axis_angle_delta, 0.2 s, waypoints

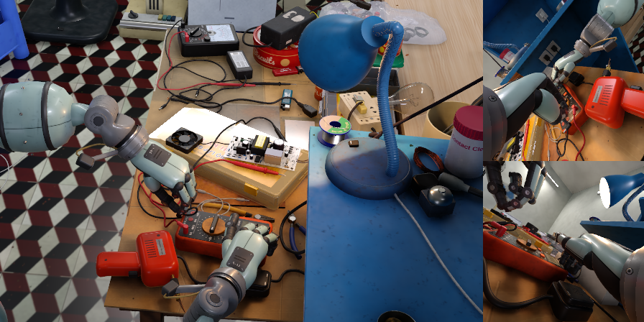R 662 20 36, 66 27 -70, 66 22 72, 0, tips 63 91 85, 23 62 117, 6 63 124, -12 56 117. L 593 154 85, 24 -11 -97, -37 91 -19, 0, tips 16 -43 120, 18 -52 121, 7 -43 71, -10 -40 63. Camera -59 -654 1029, 55 55 -62, 74 -67 6

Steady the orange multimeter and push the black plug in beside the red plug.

right position: 0.0 0.5 0.7; rotation: 0.40 -0.88 -0.25 0.4; gripper: 0.0; thumb: 0.0 0.1 0.0; index: 0.0 0.0 0.0; middle: 0.0 -0.3 -0.1; ring: 0.0 -0.1 -0.1
left position: 0.2 0.3 0.6; rotation: 0.24 -0.37 -0.90 8.9; gripper: 0.8; thumb: -0.1 1.1 0.4; index: -0.2 -1.1 0.4; middle: 0.0 0.0 0.1; ring: 0.0 0.0 0.3
